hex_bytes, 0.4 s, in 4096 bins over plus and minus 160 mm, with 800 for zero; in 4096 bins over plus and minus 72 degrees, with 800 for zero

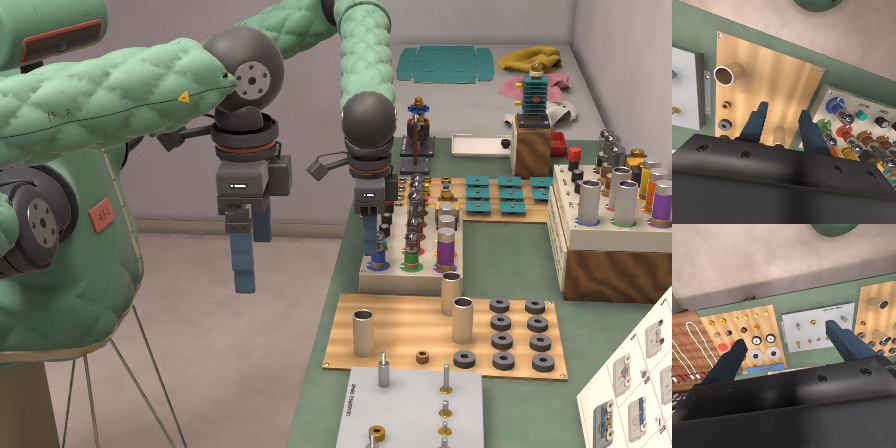R -103 446 879, 0 100 0, 7 0 100, 110. L 38 647 1316, 0 100 1, 5 -1 100, 44. Base. Camera 793, -1 42 91, 100 3 0

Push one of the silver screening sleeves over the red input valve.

8068017FD8008008000008563E894D7FF7FC86199A800800800
